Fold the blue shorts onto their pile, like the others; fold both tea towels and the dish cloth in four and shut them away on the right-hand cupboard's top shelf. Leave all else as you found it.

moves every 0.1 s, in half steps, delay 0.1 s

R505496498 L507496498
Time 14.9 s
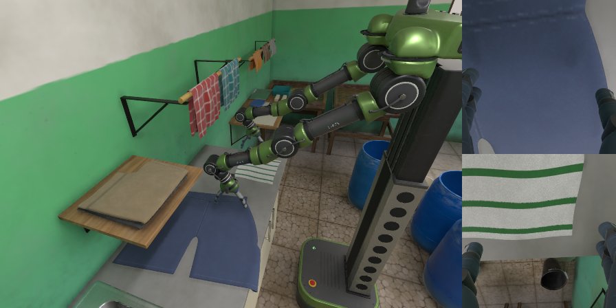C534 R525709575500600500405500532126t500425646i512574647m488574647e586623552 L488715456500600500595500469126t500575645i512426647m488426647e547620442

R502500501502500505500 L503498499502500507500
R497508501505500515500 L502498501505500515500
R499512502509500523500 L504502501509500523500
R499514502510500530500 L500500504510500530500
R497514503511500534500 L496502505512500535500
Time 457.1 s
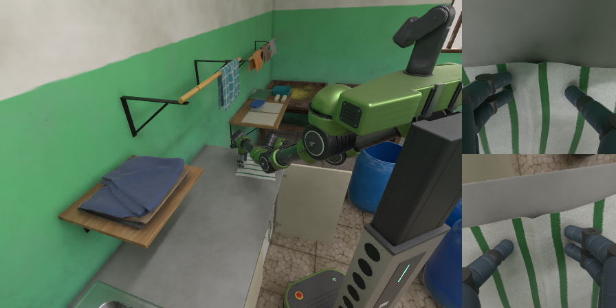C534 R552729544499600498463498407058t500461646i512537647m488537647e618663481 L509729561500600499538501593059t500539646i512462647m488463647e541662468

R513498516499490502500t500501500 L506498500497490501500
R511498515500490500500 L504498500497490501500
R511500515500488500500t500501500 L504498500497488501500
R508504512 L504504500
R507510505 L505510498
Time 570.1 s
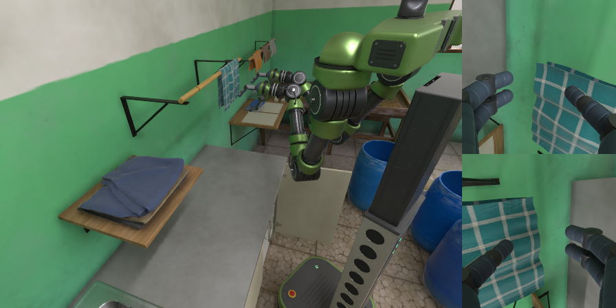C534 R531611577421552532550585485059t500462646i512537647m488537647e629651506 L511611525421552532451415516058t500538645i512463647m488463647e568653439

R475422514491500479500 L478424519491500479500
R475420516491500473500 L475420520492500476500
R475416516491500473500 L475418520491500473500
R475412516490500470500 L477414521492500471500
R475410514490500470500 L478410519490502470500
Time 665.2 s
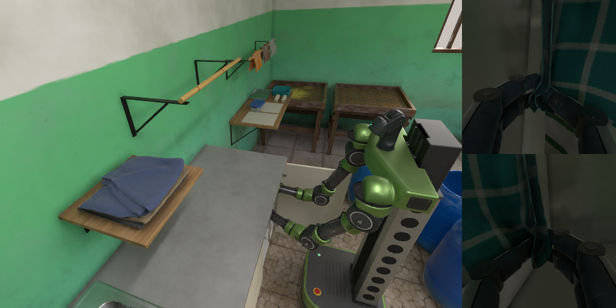C534 R504811564408533521469406512000t500493645i512506647m488505647e631775524 L490811525416533544531594489000t500506645i512494647m488494647e592768441

R488490504503500510500 L486490503503500510500
R497490501502500505500 L496490499
R508490497 L507490494
R515490493500500500500 L516490491500500500500
R520488493499500497500 L521490491499500497500
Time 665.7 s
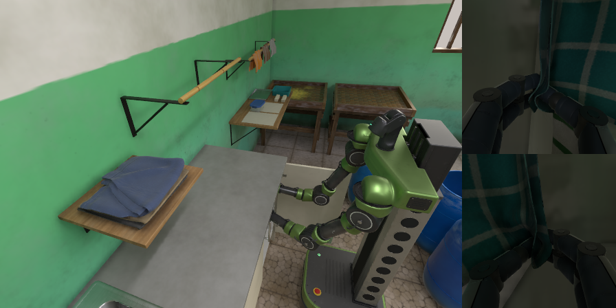C534 R503810564406528522474404510000t500493645i512506647m488505647e631775524 L489809525415528545526596490000t500506645i512494647m488494647e592768441

R525488490 L523490490
R527488491500500496500 L526488488499498497500
R530490490500500496500 L528490487500498496500
R532492489500500496500 L531492486498500495500
R535494488498500495500 L533494487498500495500
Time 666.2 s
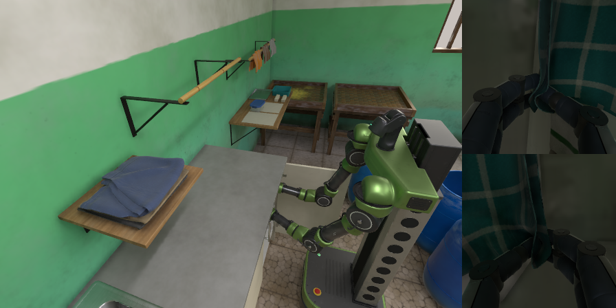C534 R508808562407531521471405511000t500493645i512506647m488505647e635776522 L494808523416531544529595489000t500506645i512494647m488494647e596771439

R535494488498500495500 L534496485498500495500
R535496486498500493500 L535498486498500493500
R537498486498500493500 L535498486498500493500
R537500486497500492500 L536500484497500492500
R537502486497500492500 L536502484497500492500
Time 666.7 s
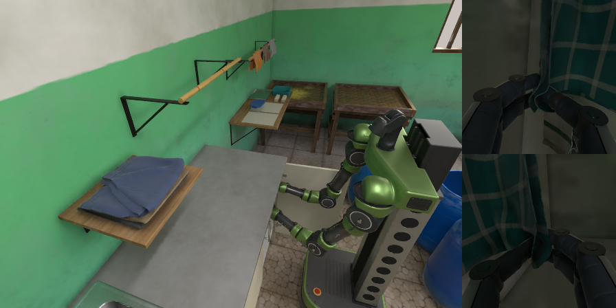C534 R516807559409536521466407512000t500493645i512506647m488505647e641778520 L501807521418536544534593488000t500506645i512494647m488494647e600773435

R537504486495500490500 L536504484495500490500
R537506486495500490500 L535508486495500490500
R535508488495500490500 L535508486495498490500
R535510488495500490500 L534510485495498490500
R533510487498500489500 L533512487496500488500
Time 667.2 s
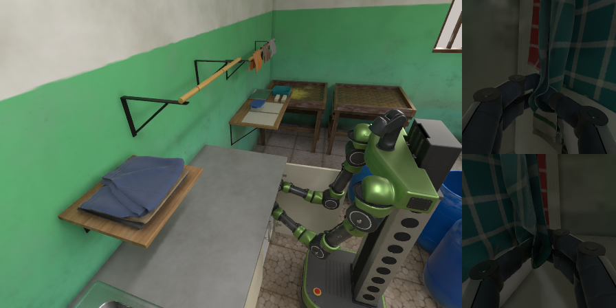C534 R523809557412543520460410515000t500493645i512506647m488505647e645779519 L509809518420543542541590485000t500506645i512494647m488494647e603775433

R532510489498498489500 L530512488496500488500
R530510490496498488500 L528512487495500490500
R527512491495500490500 L526512488497500490500
R525512490495500490500 L523512490497500490500
R523512491497500490500 L521512489497500490500
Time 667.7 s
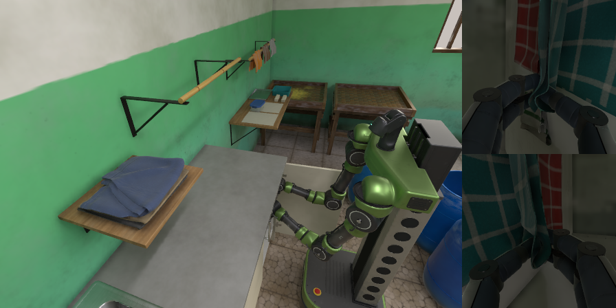C534 R529811554415550518453414517000t500493645i512506647m488505647e648780517 L515811516424550541547586482000t500506645i512494647m488494647e606776431

R520510493497500492500 L519512490497500492500
R517508494498500493500 L516510491497500492500
R512504496
hold
R503500499
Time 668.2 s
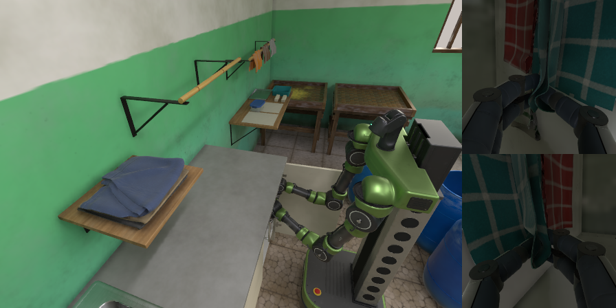C534 R533814553418555517448417519000t500493645i512506647m488505647e650780517 L519814514427555540552583480000t500506645i512494647m488494647e607776430

L501500498
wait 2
R503500499498500499500 L503500497500498500500
R504502500499498497500 L505502498499498497500
R508506501499498497500 L510506497
R511508500500498496500 L511508498500498496500
R513510501498498495500 L514510497498498495500
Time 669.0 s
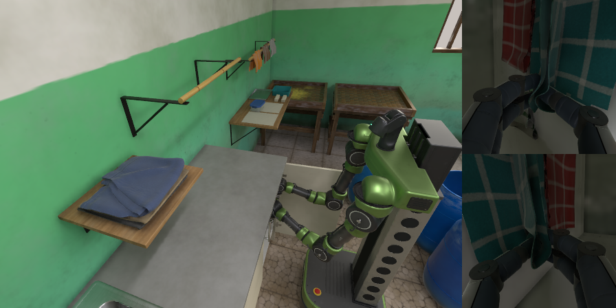C534 R534815553419556517447418519000t500493645i512506647m488505647e650780517 L520815514428557540554582480000t500506645i512494647m488494647e607776430

R513510501498498495500 L514510497498498495500
R513510501498498495500 L514512497498498495500
R513512499498498493500 L516514497498498495500
R513514499498498493500 L516516497497498492500
R513514501497498492500 L514516497497498492500
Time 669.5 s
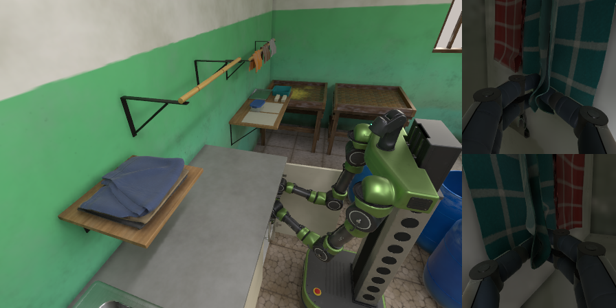C534 R536817553421559515444420520000t500493645i512506647m488505647e650780517 L523817514429560538557580480000t500506645i512494647m488494647e607777430

R511516500497498492500 L512516496497498492500
R509516499498498493500 L511516498498498493500
R508516501498498493500 L510516497498498493500
R506514500 L507514498
R506510500498500495500 L505512498498498495500
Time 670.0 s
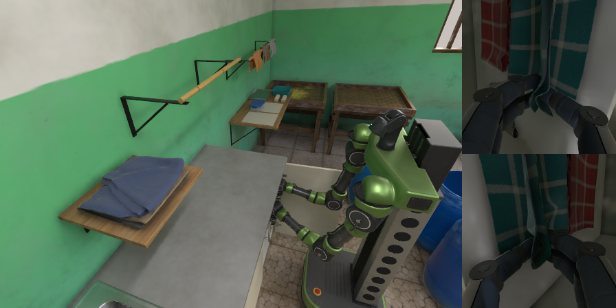C534 R539821553424564512439424520000t500493645i512506647m488505647e650780517 L526821513432565536562576479000t500506645i512494647m488494647e607776430

R504508500 L503510497
L503506499499500497500
R502502501
hold
hold
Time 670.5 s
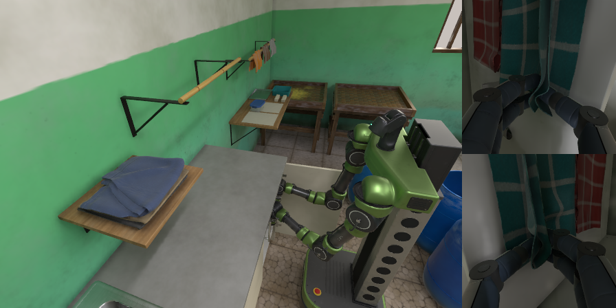C534 R539823553426566512437425521000t500493645i512506647m488505647e649780518 L527823513434567535564574479000t500506645i512494647m488494647e607776431

R500498500t500522488i500483492m500482491 L498498499t500480489i500518491m500516492
R497496501t500512494i500491496m500490495 L496496499t500490494i500510495m500508495
R496494500t500496499i500505499m500505499 L494494500t500506500i500495499m500495499
R495490502t500497500i500503500m500504499 L494492500t500505501i500496500m500496500
R493490502t500487500i500512499m500513499 L494490500t500515501i500487499m500487500
R493488502t500493501i500506500m500507500 L493490502t500508501i500493500m500493501
R494490500t500489500i500511500m500512500 L493490502t500512500i500488500m500488500
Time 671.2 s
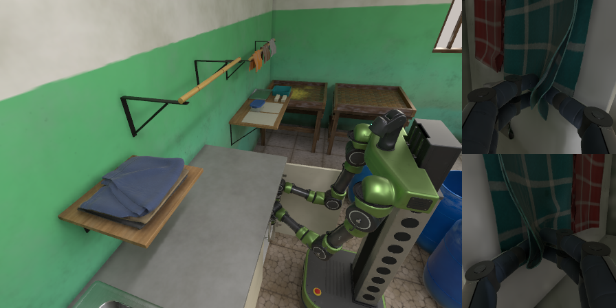C534 R538822553426566512437425521004t500489645i512510646m488510646e648780518 L526822514434567535564574479005t500512645i512490647m488490646e606776431

R494490500t500497500i500504500m500504500 L493490502t500503500i500496500m500496500
R493490502t500490500i500510500m500510500 L495490502t500509500i500490500m500490500
R493490502 L495490502i500493500
hold
R500496500
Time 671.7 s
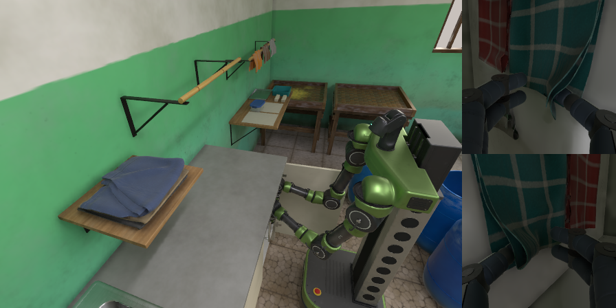C534 R537820554426566512437425521030t500476646i512523646m488523646e647779519 L524820514434567535564574479031t500525646i512477646m488477646e605775432

R510498497 L508498495
R521498495 L517498489
R530498494 L527498487
R534498494 L530498484
R537496493 L535496481
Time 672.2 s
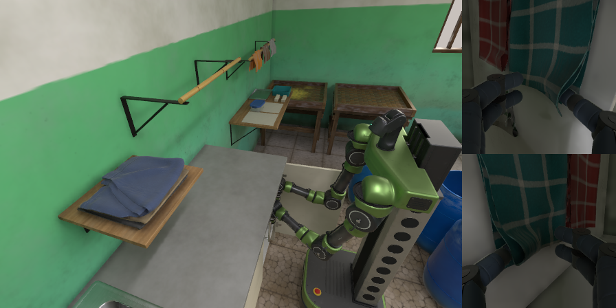C534 R538820553426566512437425521035t500473646i512526646m488526646e649780518 L525820513434567535564574479036t500527646i512474646m488474647e606776431

R541492494 L538492480
R546486492 L543486478
R548480491 L543480478
R544480487501500503500 L540480479500500504500
R538482484503500508500 L536482484503500508500
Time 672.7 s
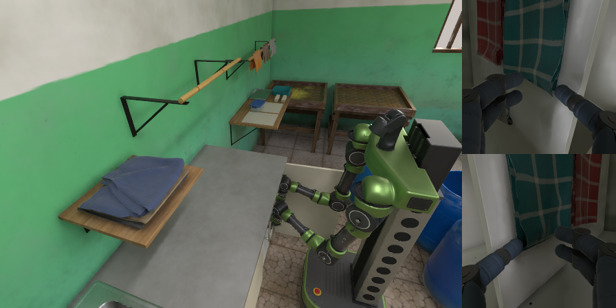C534 R547819552426566512437425521036t500473646i512526646m488526646e657781515 L533819509434567535564574479036t500527646i512474646m488474647e612778425

R533484480505502510500 L533484487505502510500
R535484477506502513500 L535484488506502513500
R538484474506502513500 L537484486505502515500
R540482474505502515500 L539484487505502515500
R540482474505502515500 L537482486505504515500
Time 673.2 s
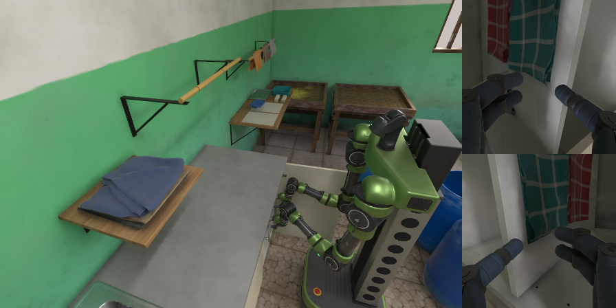C534 R556814548422560514443421519036t500473646i512526646m488526646e668781510 L542814506429560537558579481036t500527646i512474646m488474647e619780418

R537484476505502515500 L537482486505504515500
R535486477503502514500 L535484488505502515500
R529486479504502512500 L531486491504502512500
R521490484 L520490493
hold
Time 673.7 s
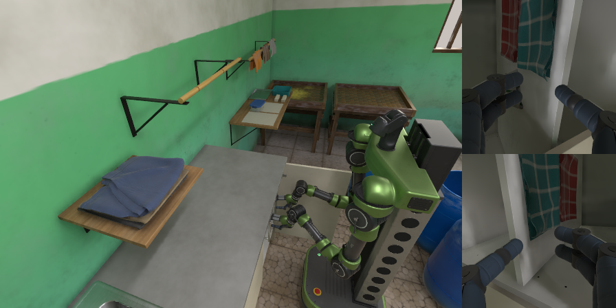C534 R563811543416552517451415518036t500473646i512526646m488526646e682778505 L549811503425552540549585482036t500527646i512474646m488474647e625781409

hold
hold
B499500500
B492501497
B479504491
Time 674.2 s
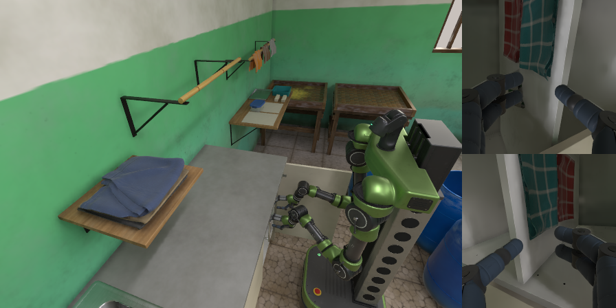C534 R565810542415550518453414517036t500473646i512526646m488526646e684778504 L551810503424550541547586482036t500527646i512474646m488474647e625781408

B465507485
B453509480
B445511477
B442511476
B444511477
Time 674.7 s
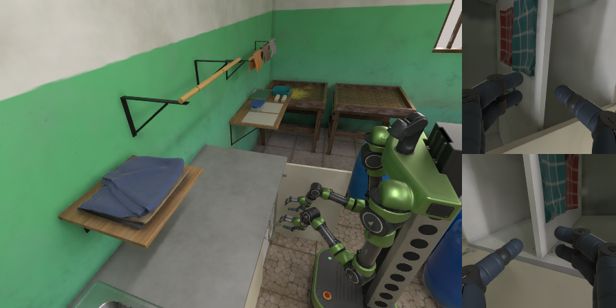C534 R588810537416550523454414520036t500473646i512526646m488526646e704778492 L571810499426550545546586480036t500527646i512474646m488474647e640781400

B450510479
B460508482
B473505488
B488502494
hold
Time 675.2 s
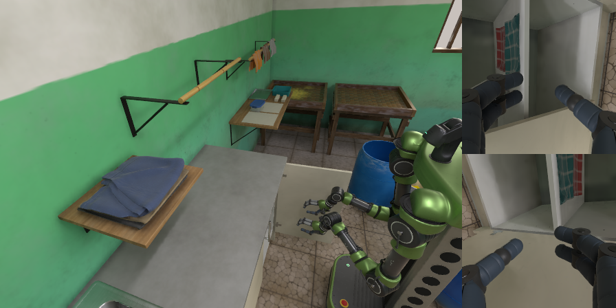C534 R614810529418550529456413523036t500473646i512526646m488526646e728778476 L595810492429550551544587477036t500527646i512474646m488474647e657781389

hold
hold
hold
hold
hold
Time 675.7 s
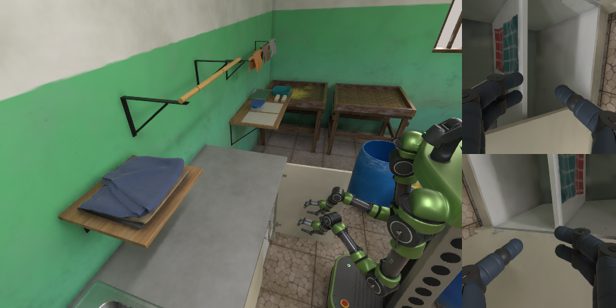C534 R615810529418550529455414523036t500473646i512526646m488526646e728778476 L596810492430550551545586476036t500527646i512474646m488474647e657781389

hold
hold
hold
R501492498e500494500 L501492498e500494500
R501484498e500484500 L501484498e500484500
R501472498e500474500 L501472498e500474500
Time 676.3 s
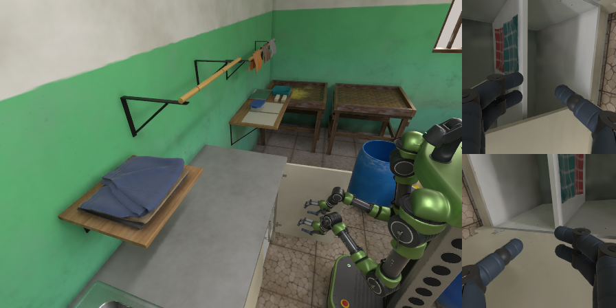C534 R615810529418550529455414523036t500473646i512526646m488526646e728778476 L596810492430550551545586476036t500527646i512474646m488474647e657781388

R503464499e500464500 L503464499e500464500
R502454501e500456500 L503454499e500456500
R502446501e500450500 L502446501e499450502
R500436500e497448501 L500436500e499448502
R501438498e499448502 L500438500e499448502
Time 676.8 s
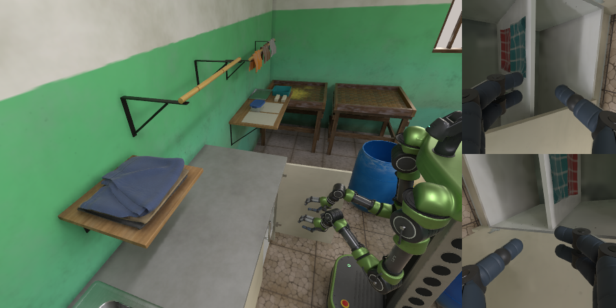C534 R616802529418550529455414523036t500473646i512526646m488526646e728770476 L596802492430550551545586476036t500527646i512474646m488474647e657773388

R501442498e500448500 L501442498e500448500
R501444498e500448500 L501446498e500448500
R501444498e500448500 L501446498e500448500
R501448498e500448500 L501448498e500448500
R500448500e500448500 L501448498e500448500
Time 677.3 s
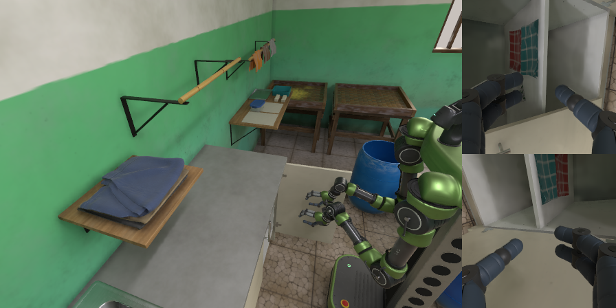C534 R615789529418550529455414523036t500473646i512526646m488526646e728759476 L596789492430550551545586476036t500527646i512474646m488474647e657761389

R500448500e500448500 L500446500e500448500
R502448501e500448500 L502448501e500448500
R503446499e500448500 L502446501e500448500
R503448499e500448500 L503448499e500448500
R501448498e500448500 L501448498e500448500
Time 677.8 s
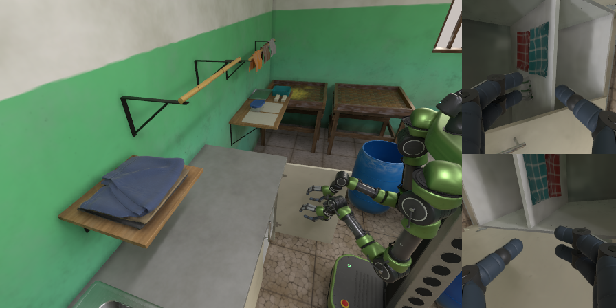C534 R615778529418550529455414523036t500473646i512526646m488526646e728747476 L596778492430550551545586476036t500527646i512474646m488474647e657750389

R501448498e500448500 L501448498e500448500
R501448498e500448500 L501450498e500448500
R501446498e500448500 L501448498e500448500
R501446498e500448500 L501446498e500448500
R501444498e500448500 L501444498e500448500
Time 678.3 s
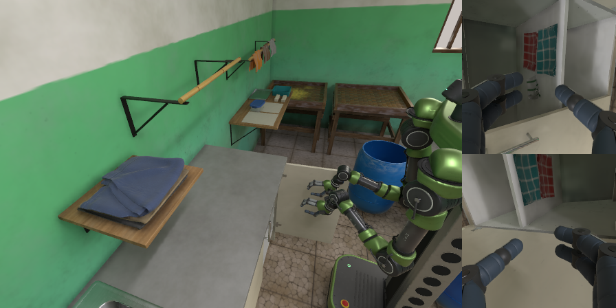C534 R615767529418550529455414523036t500473646i512526646m488526646e728736476 L596767492430550551545586476036t500527646i512474646m488474647e657739389

R503446499e500448500 L503444499e500448500
R503446499e500448500 L503446499e500448500
R503450499e500448500 L503450499e500448500
R501448498e500448500 L501450498e500448500
R501448498e500448500 L501450498e500448500
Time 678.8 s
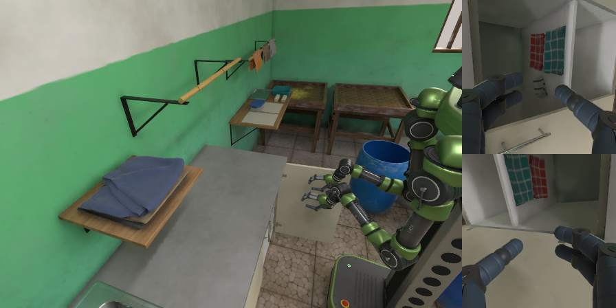C534 R615755529418550529455414523036t500473646i512526646m488526646e728724476 L596755492430550551545586476036t500527646i512474646m488474647e657727389

R501448498e500448500 L501448498e500448500
R500448500e500448500 L501446498e500448500
R500448500e500448500 L500448500e500448500
R503452499e500448500 L502452501e500448500
R503460499e503448499 L503460499e501448498
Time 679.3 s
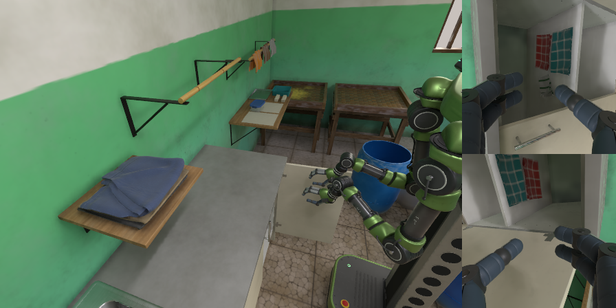C534 R615744529418550529455414523036t500473646i512526646m488526646e728713476 L596744492430550551545586476036t500527646i512474646m488474647e657716389

R503470499e503460499 L503470499e501460498
R501480498e500476500 L501480498e501476498
L501490498
hold
hold
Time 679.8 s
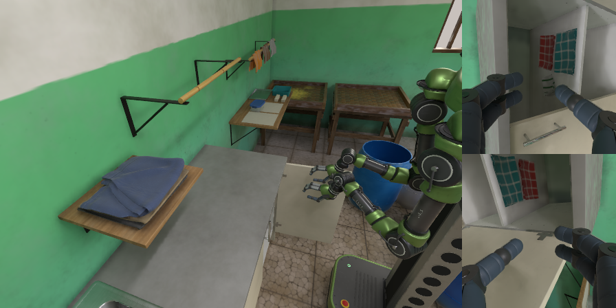C534 R615738529418550529455414523036t500473646i512526646m488526646e728705476 L596738492430550551545586476036t500527646i512474646m488474647e657708388

R507490509502494501500t500501500i500499500m500499500 L497496486t500501500i500499500m500499500
R514482520503490499500i500501500m500501500 L493494474499498502500t500502500i500498500m500498500
R519476529504486500500t500506498i500496499m500497499 L489492462499496502500
R520472533504484500500t500503500i500497500m500497500 L488490459499494504500t500503500i500497500m500498500
R521470536504482500500t500506498i500495499m500495499 L487492455499494504500t500502500i500498500m500498500
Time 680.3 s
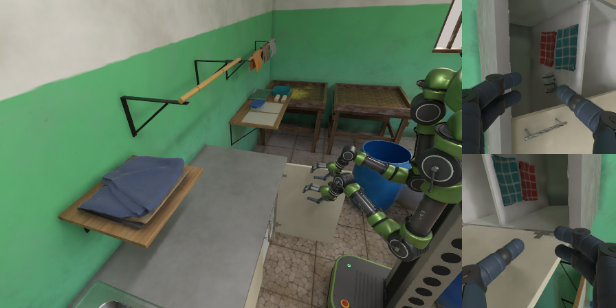C534 R617735532417550525454413519032t500476645i512524646m488525646e727706475 L594737488429550550544586476039t500529646i512472646m488472647e658708386

R524470539504480500500t500501501i500498501m500499501 L484490451499494504500t500503500i500497500m500497500
R527472542505480498500t500503500i500498500m500498500 L483492449499494504500
R530474544505480498500t500508498i500494499m500494499 L482490446499494504500t500503500i500497500m500497500
R532478544505478498500t500502500i500498500m500498500 L483492444499494504500t500502500
R535480548503476499500t500507498i500493499m500494499 L483490442499494504500t500503500i500497500m500497500
